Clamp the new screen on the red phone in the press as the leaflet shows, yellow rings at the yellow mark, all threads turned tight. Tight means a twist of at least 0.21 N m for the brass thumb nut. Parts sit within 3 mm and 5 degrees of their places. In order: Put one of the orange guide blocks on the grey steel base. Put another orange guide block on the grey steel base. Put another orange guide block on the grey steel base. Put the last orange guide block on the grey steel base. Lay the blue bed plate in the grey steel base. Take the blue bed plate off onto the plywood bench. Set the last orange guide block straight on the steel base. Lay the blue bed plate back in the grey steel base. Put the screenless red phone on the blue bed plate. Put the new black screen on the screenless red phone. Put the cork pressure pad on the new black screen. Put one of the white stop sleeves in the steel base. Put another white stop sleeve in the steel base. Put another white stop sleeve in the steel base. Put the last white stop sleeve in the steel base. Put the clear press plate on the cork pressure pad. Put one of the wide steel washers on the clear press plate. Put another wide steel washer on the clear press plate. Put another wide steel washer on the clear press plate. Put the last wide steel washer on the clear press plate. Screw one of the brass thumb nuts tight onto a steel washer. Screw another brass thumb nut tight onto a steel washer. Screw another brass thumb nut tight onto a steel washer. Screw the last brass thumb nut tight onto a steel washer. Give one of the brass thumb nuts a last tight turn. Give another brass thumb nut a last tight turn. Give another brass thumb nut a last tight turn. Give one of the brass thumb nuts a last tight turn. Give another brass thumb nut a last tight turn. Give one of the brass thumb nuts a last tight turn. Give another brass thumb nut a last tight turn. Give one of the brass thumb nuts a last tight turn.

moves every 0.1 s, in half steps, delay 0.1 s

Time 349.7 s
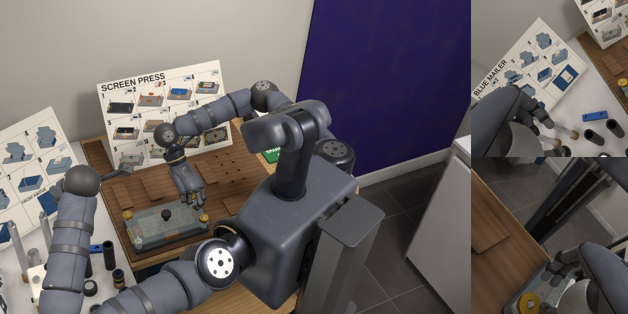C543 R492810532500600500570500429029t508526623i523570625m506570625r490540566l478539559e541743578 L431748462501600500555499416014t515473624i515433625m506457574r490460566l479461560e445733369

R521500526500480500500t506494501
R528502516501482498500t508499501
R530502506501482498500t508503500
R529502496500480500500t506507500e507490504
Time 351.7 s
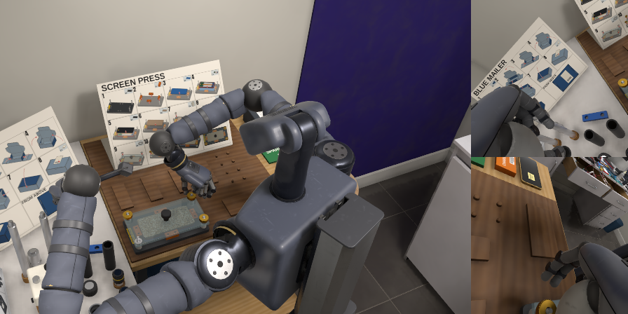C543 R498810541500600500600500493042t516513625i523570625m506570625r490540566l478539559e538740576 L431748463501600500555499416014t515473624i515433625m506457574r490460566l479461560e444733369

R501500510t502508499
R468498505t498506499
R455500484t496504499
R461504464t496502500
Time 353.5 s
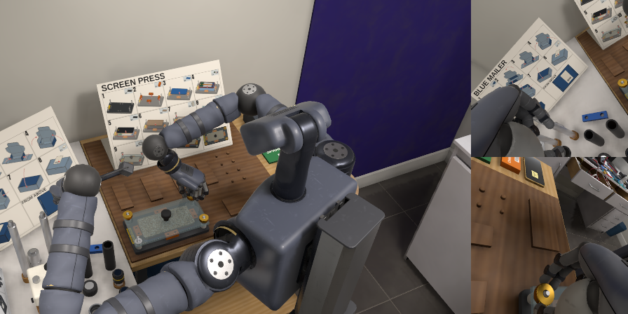C543 R491811537500600500600500494023t515527625i524565626m506565626r490540566l479539559e531742571 L431748462501600500555499416014t515473624i515433625m506457574r490460566l479461560e444733369

R502502501500502500500r500500497
R502502501502534501500t501513497i499492498m500494498r500500497l501500498e511496509
R503502502502578501500l501501498
R502500504500604500500t502513497r500500497l501501498
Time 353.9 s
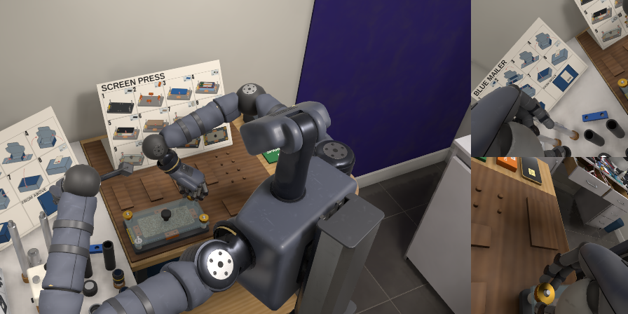C543 R491811537500600501597501477021t513528624i524564626m506565625r490540562l479539556e534742573 L431748462501600500555499416014t515473624i515433625m506457574r490460566l479461560e444734369

R502500501498612499500t505513497i499494498r500500497l500500498e564510541
R502500501499612502500
R500500500501612503500t508513497r500501497l500500498e589500543
R498500499499614502500
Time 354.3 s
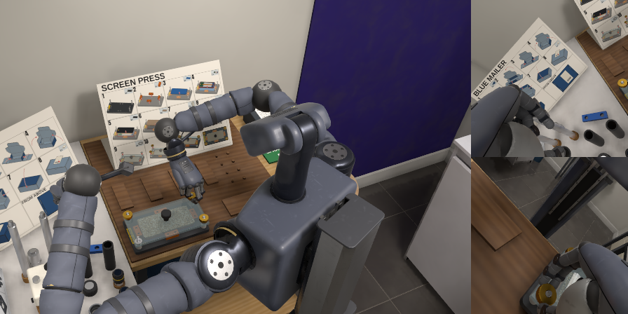C543 R492811538500600501549501413020t511529624i524562625m507566626r490540559l479540553e550744582 L431748462500600500555499416014t515473624i515433625m506457574r490460566l479461560e444734369

R498500499499614502500t510513497m499492497e594488532
R496500499499612502500t506512497m499491496r500501499l500501499
R497500501501610503500
R493500503501596503500e561456510
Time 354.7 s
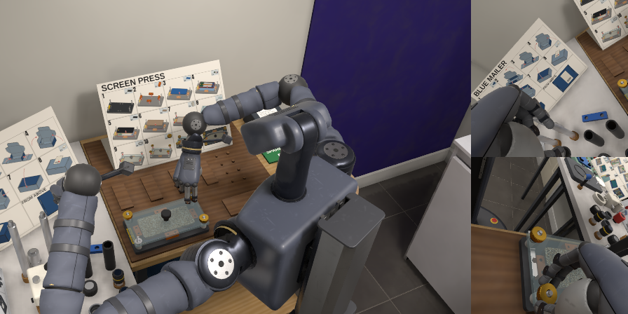C543 R493811537501600501469501405019t516530624i524561625m507567626r490541557l479540552e569741588 L432747462500600500555499416014t515473624i515433625m506457574r490460566l479461560e444733369

R492498504501574503500t502511497i499497499m499489496r499501499l500501499
R494500506502560501500
R494500506502556501500
R497500505502556501500e510478499
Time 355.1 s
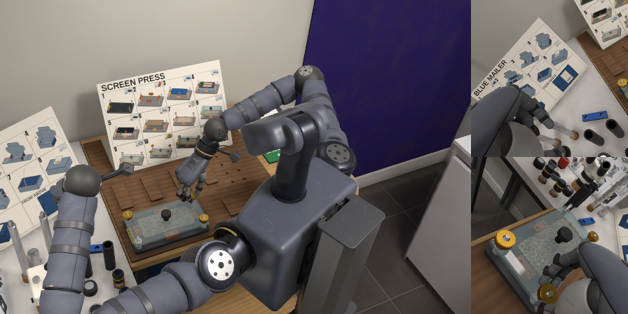C543 R492811537501600500424501435019t515530624i525562625m506567625r490542556l478542551e574731588 L431748462500600500555499416014t515473624i515433625m506457574r490460566l479461560e444734369

R498500503502556501500i498495499m500492497r500501500e517516504
R499500502502556501500e520550506
R499500504502558501500e520568506
R498500506502546501500
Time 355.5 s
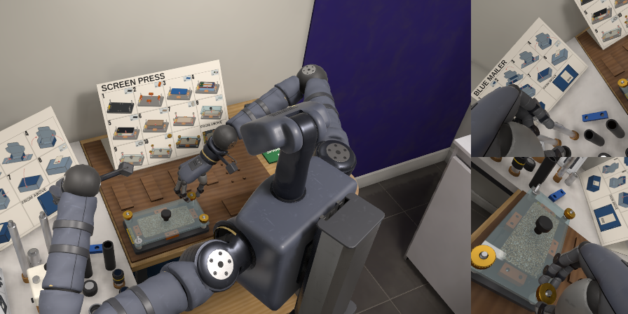C543 R492811537501600500405501469020t515529624i524562625m506566625r490543556l478542551e578739588 L431748462501600500555499416014t515473624i515433625m506457574r490460566l479461560e444733369

R497500508502524501500e506526502
R498500506500508500500e504512501
hold
hold
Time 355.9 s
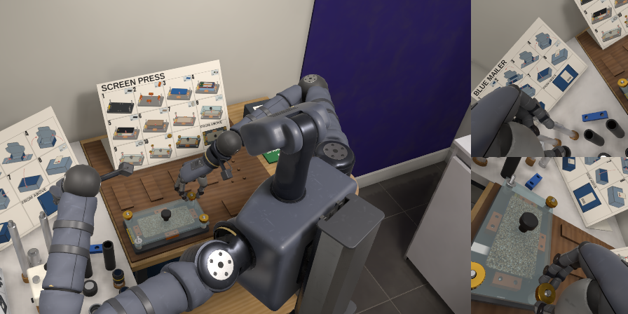C543 R492811537500600500401500485020t516529625i524563626m506565625r490543556l478542551e578743589 L431747462500600500555499416014t515473624i515433625m506457574r490460566l479461560e444733369

R500500500500500500500
hold
hold
hold
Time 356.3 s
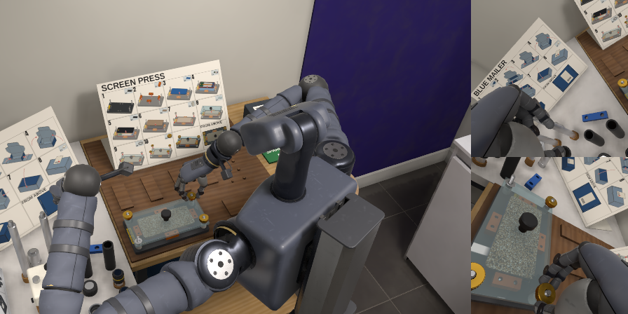C543 R492811537500600500401500485020t516529625i524563626m506565625r490543556l478542551e579743589 L431748462501600500555499416014t515473624i515433625m506457574r490460566l479461560e444734369

R500500500
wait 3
Rt502509498i499496499m500495499
R501500503t501503500i500499500m500499500
R499500504t500499500i500501500m500501500
Rt500498500i500502500m500502500
Rt500497500i500503500m500504500
Rt500496500i500505500m500505500
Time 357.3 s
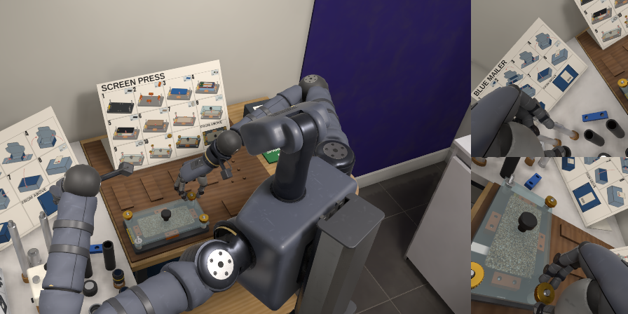C543 R492811537500600500401500485024t516527625i525566626m506567625r490543556l478542551e579743589 L431748462500600500555499416014t515473624i515433625m506457574r490460566l479461560e444734369

Rt500493500i499509500m500506500r500498503l500499501
Ri499507500r500498506l501498505
Rt499497499i499503499r500499505l500498504
Rr500500503l501498504
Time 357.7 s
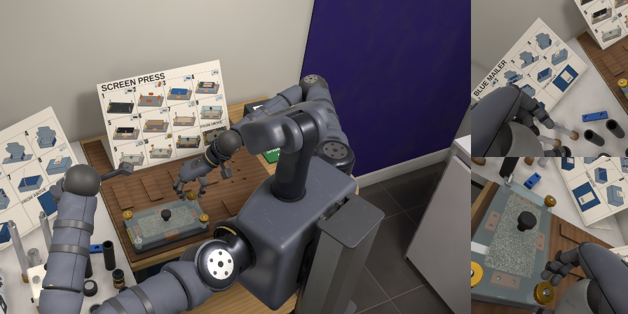C543 R492811538500600500401500485038t516521625i524574626m506573625r490541560l478540554e579743589 L431748462501600500555499416014t515473624i515433625m506457574r490460566l479461560e444734369

Rr500500502l500499505
Rr500500502l501500504
Rr500500502
R500498500r500500502
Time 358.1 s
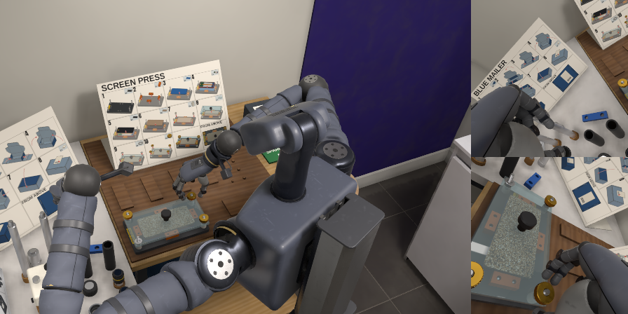C543 R492811538500600500401500485038t515521624i523573625m506573625r490541563l479539559e579743589 L431748462501600500555499416014t515473624i515433625m506457574r490460566l479461560e444734369

R500494500r500500502l500500501
R502482501
R508472510r500500502
R523474534502506501500r500499501
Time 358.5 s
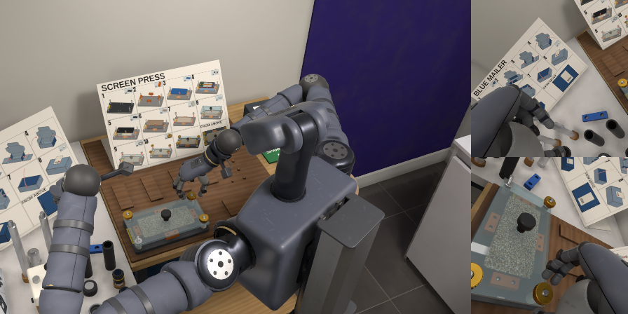C543 R492808538500600500401500485038t515521624i523573625m506573625r490541565l478539560e580741589 L431748462501600500555499416014t515473624i515433625m506457574r490460566l479461560e444734369

R539484560503510502500
R554496577504512505500
R562502587504514505500
R562506590504516505500e606500475
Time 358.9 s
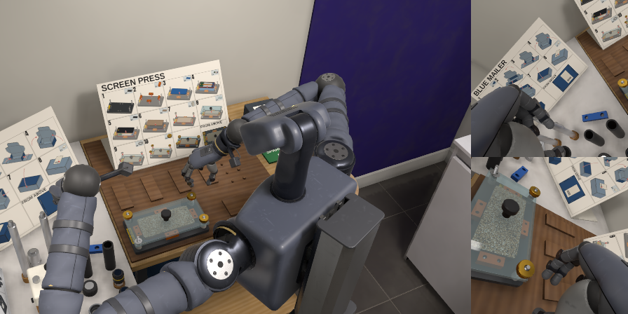C543 R501806551497600502400498492038t515521624i523573625m506573625r490540566l478539560e600741587 L431748462501600500555499416014t515473624i515433625m506457574r490460566l479461560e444734369

R561508592507518504500e597498471
R560508591507518504500
R561508589505516503500
R562508590505516503500
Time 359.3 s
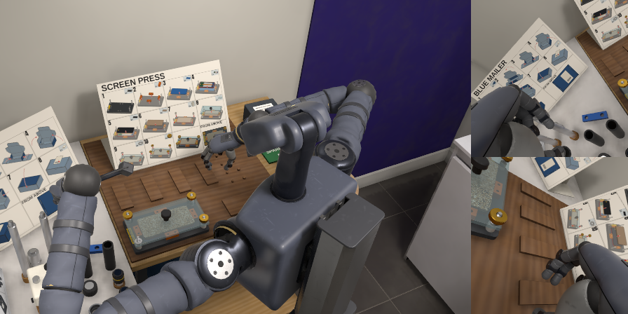C543 R514807571494600507400494505038t515521624i523573625m506573625r490540566l478539560e620741580 L431748462501600500555499416014t515473624i515433625m506457574r490460566l479461560e444733369

R561508592505516503500
R561506592507516504500
R560506591507516504500
R560508591505516503500
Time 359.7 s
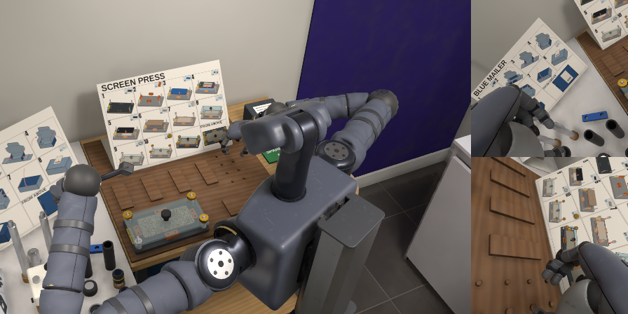C543 R527809591492599512402490516038t515521624i523573625m506573625r490540566l478539560e633742572 L431748462501600500555499416014t515473624i515433625m506457574r490460566l479461560e444733369

R557508591505516503500
R544506597508516503500
R523504602508516503500
R493504604
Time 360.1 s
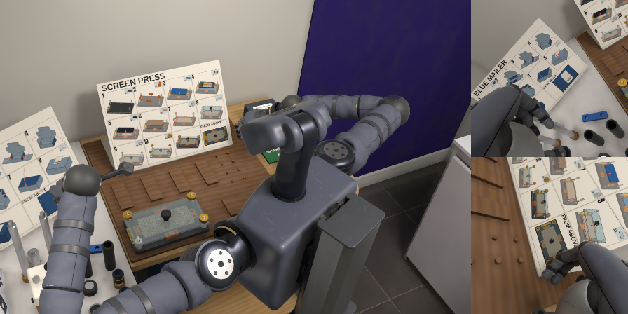C543 R538810612491598517405487528038t515521624i523573625m506573625r490540566l478539560e635743570 L432748462500600500555499416014t515473624i515433625m506457574r490460566l479461560e444733369

R468504601
R447500594e419492552 Le502500501
R434498588
R428496586
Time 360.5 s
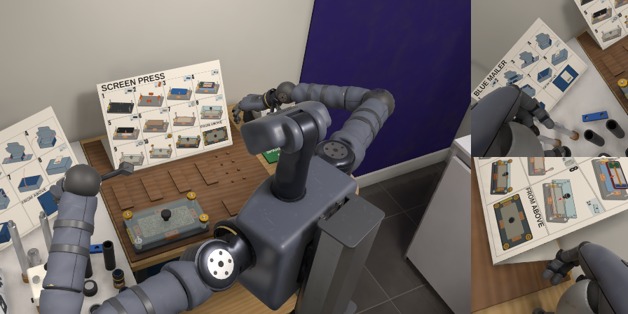C543 R530811633491598518406486530038t515521624i523573625m506573625r490540566l478539560e619742580 L431748463500600500555499416014t515473624i515433625m506457574r490460566l479461560e444733369

R429500580
R437500573
R446500563
R460500545
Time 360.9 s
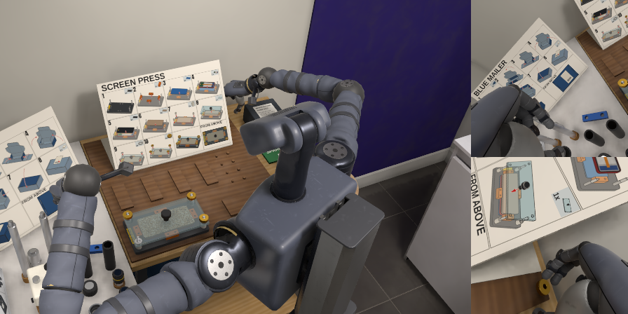C543 R516810650491598518405486530038t515521624i523573625m506573625r490540566l478539560e599745587 L431748462500600500555499416014t515473624i515433625m506457574r490460566l479461560e444733369

R473500530
R487500516
hold
hold
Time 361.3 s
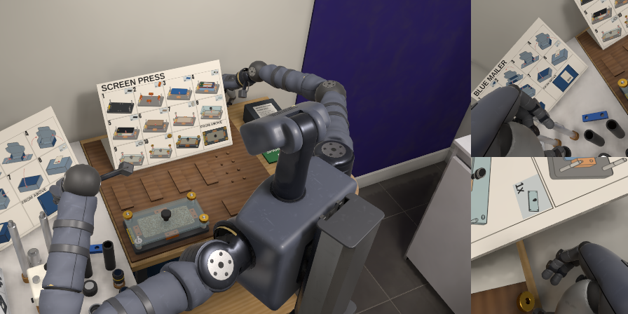C543 R511810656491598518406486530038t515521624i523573625m506573625r490540566l478539560e593747588 L431748462500600500555499416014t515473624i515433625m506457574r490460566l479461560e444733369

R501506498
R501528498
R501552498e487520501
R502550501
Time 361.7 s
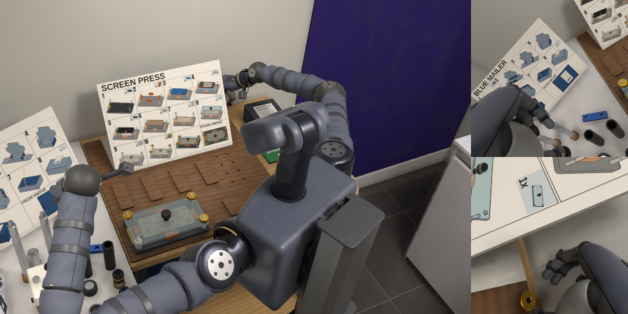C543 R511814655491598518406486530038t515521624i523573625m506573625r490540566l478539560e592749588 L431748462500600500555499416014t515473624i515433625m506457574r490460566l479461560e444733369

R502532501
R501518498
R500510500
R500506500
